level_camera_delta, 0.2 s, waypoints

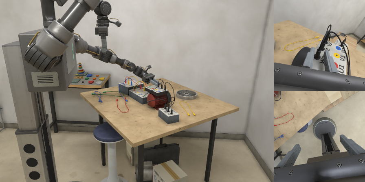R -180 185 1224, 0 100 0, 10 0 -99, 110. L 164 529 1649, 73 34 -59, -63 0 -78, 25. Base. Camera 709, 0 34 94, 100 0 0

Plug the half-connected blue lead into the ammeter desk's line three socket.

R500501501 L472475513504503502500 B500500500
